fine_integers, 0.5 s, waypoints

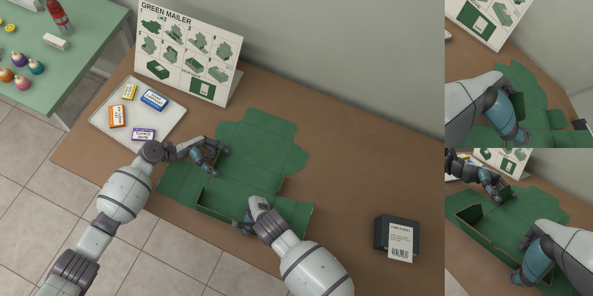R 611 -78 29, -28 16 -95, 95 18 -25, 35, tips 22 17 153, 22 91 153, 8 54 91. L 779 86 41, -11 -95 -28, -95 2 31, 64, tips 21 0 153, 21 -115 154, 9 -54 93. Base. Camera 340 -93 1260, 37 14 -92, 37 -93 0
61143,-7847,2886,-18279,-21415,850,3521,2200,1694,15281,2203,9087,15292,847,5424,9118,77890,8578,4093,15023,-12104,7752,6394,2108,-39,15297,2120,-11512,15424,862,-5435,9265,0,0,0

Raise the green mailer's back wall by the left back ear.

60314,-8034,956,-18053,-21077,1467,3381,2154,2125,15292,2096,9525,15432,845,5435,9073,74455,8621,7966,14591,-11539,8221,6385,2108,-15,15292,2121,-11532,15422,861,-5440,9225,-1,3,-1
